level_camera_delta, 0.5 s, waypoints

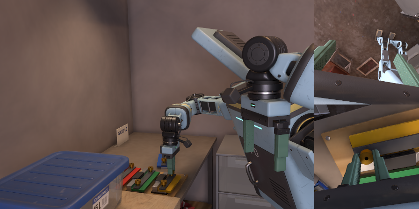R 45 528 1324, 0 100 0, -34 0 -94, 23. L 212 225 633, 1 100 -1, -21 1 98, 110. Base. Camera 589, -1 17 98, 100 3 0

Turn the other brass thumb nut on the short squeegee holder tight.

R500500499500630501494 L500500500501500501500 B500500500
